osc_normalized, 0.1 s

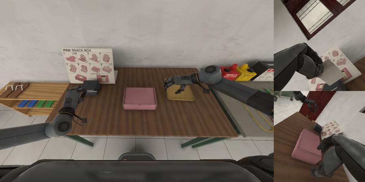R 508 -225 953, 7 25 -97, 27 93 26, 60, tips 17 8 123, 27 84 125, 6 85 125, -16 85 121. L 471 319 981, 81 0 -58, -58 0 -81, 0, tips 17 -41 122, 24 -53 124, 6 -53 124, -13 -48 120. Base. Head 0 52. Camera 126 0 1426, 62 0 -78, 0 -100 0

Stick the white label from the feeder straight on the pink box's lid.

[0.000, 0.000, 0.000, 0.000, 0.000, 0.000, -0.25, 0.000, 0.000, 0.000, 0.000, 0.000, 0.000, 0.000, 0.000, 0.000, 0.000, 0.000, 0.000, 0.005, -0.145, 0.003, 0.000, 0.000, 0.000, 1.00, 0.000, 0.000, 0.000, 0.000, 0.000, 0.000, 0.000, 0.000, 0.000, 0.000, 0.000, 0.000, 0.000, 0.000, 0.000, 0.000, 0.000]
